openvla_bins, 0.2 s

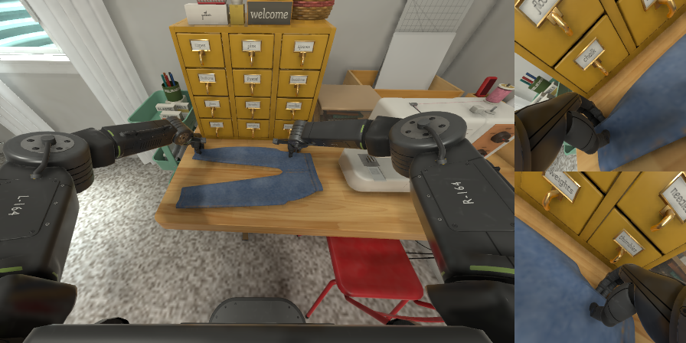R 143 -75 738, 0 66 75, 18 -74 65, 16, tips 14 29 102, 17 56 104, 4 59 104, -10 58 102, -23 60 92. L -249 -89 750, 0 66 75, -1 75 -66, 13, tips 14 -31 101, 17 -56 104, 4 -59 104, -10 -58 102, -23 -60 92. Base. Camera 1267, 0 -66 -75

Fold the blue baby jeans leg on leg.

128 130 127 128 128 128 0 128 131 126 128 125 127 128 126 128 128 126 128 128 127 128 128 130 128 128 128 128 0 128 127 128 128 129 128 128 131 127 128 132 128 128 132 128 128 128 128
